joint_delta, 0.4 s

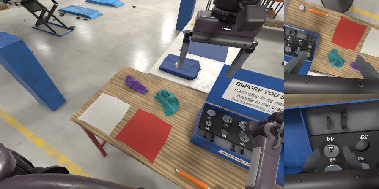R joints 17 7 16 84 23 -95 -28, 537 -405 124, 14 -3 -99, 20 98 0, 53. L joints 165 -8 -140 88 -13 75 -152, 441 -54 550, 0 0 -100, 0 100 0, 110. Torso joints 911. Base. Head 17 49. Camera 131 20 759, 63 20 -75, 30 -96 0

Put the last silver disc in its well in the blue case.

R344436516712512514482500 L498499499498500500500500
